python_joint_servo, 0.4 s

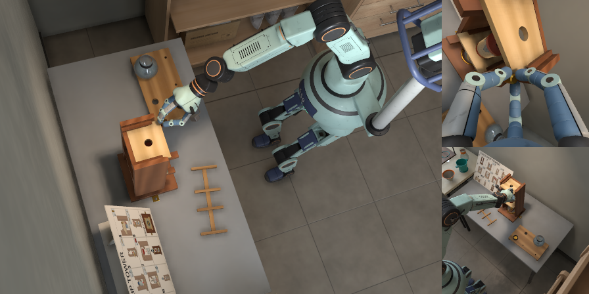R joints 3 21 101 84 14 -36, 664 23 360, 74 20 -64, 53 -75 39, 11, tips 0 -15 147, 7 5 145, -15 8 147. Torso joints 280. Base. Camera 904 598 1945, -23 -26 -94, -94 32 14
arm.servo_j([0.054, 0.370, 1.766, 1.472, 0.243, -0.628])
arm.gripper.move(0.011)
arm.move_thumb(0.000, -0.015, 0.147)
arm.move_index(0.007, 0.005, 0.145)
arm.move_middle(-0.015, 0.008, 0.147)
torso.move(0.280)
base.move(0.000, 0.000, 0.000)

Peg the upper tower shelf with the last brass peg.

arm.gripper.move(0.010)
arm.move_index(0.008, 0.005, 0.145)
arm.move_middle(-0.016, 0.009, 0.147)
